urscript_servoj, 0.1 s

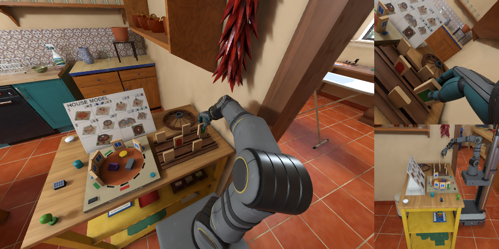R joints -22 -10 -54 112 22 44 -50, 424 -166 177, 3 0 -100, 100 8 3, 7, tips 13 31 106, 18 51 106, 4 51 106. Torso joints 473. Base. Camera 15 122 614, 68 -33 -65, -43 -90 0
servoj([-0.3819, -0.1707, -0.9376, 1.9587, 0.3862, 0.7709, -0.8795])
rq_move(232)
set_thumb([0.013, 0.031, 0.106])
set_index([0.018, 0.051, 0.106])
set_middle([0.004, 0.051, 0.106])
set_torso([0.473])
set_base([0.000, 0.000, 0.0000])

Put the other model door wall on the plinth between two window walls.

servoj([-0.4020, -0.1943, -0.7693, 1.9700, 0.2952, 0.7422, -0.7025])
rq_move(255)
set_thumb([0.013, 0.044, 0.101])
set_index([0.017, 0.045, 0.104])
set_middle([0.004, 0.044, 0.103])
set_base([0.000, 0.000, -0.0001])
